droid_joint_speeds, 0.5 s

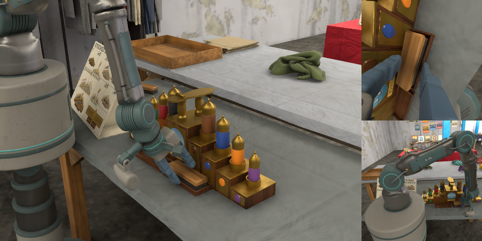R joints 65 64 102 76 28 121, 363 -441 748, 46 10 -88, -87 -17 -47, 47. Torso joints 252. Base. Camera -51 -1373 1340, 39 84 -38, 90 -43 -3

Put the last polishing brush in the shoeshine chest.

[0.15, -0.51, 0.27, -0.53, 0.15, 0.40, 0.48, 0.000, 0.000, 0.000, 0.000]
